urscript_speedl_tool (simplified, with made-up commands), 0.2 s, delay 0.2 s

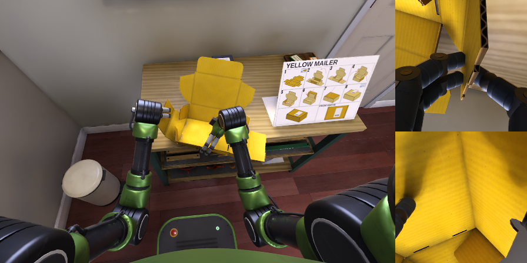R 48 722 374, -39 90 -18, -31 -31 -90, 99, tips 0 -58 145, 12 58 146, -12 58 147. L -142 644 481, 35 76 54, -94 26 24, 0, tips 0 13 143, 12 -3 145, -12 -3 144. Base. Head -5 59. Camera 759, 0 86 51, 100 0 0

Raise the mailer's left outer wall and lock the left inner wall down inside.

right: speedl(in_tool([0.001, -0.005, -0.003, -0.02, 0.00, -0.03]), a=5)
right: rq_move(49)
right: set_thumb([0.000, 0.000, 0.000])
right: set_index([0.000, 0.000, 0.000])
right: set_middle([0.000, 0.000, 0.000])
left: speedl(in_tool([0.055, -0.003, -0.048, -0.20, -0.09, -0.27]), a=5)
left: rq_move(255)
left: set_thumb([0.000, 0.000, 0.000])
left: set_index([0.000, 0.000, 0.000])
left: set_middle([0.000, 0.000, 0.000])
set_base([0.000, 0.000, 0.00])
set_head([0.00, 0.00])
